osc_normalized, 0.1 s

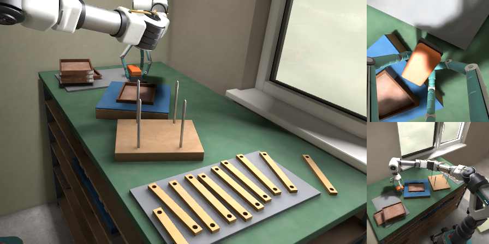R 575 -515 859, -7 5 -100, 30 -95 -6, 35, tips 0 -43 199, 5 13 194, -4 13 194. Base. Camera -731 -482 1290, 88 -17 -44, -15 -99 8

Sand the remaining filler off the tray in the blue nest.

[-0.026, 0.037, 0.000, -0.019, 0.036, 0.041, 0.77, 0.000, 0.000, 0.000, 0.000, 0.000, 0.000, 0.000, 0.000, 0.000, 0.000, 0.000, 0.000]
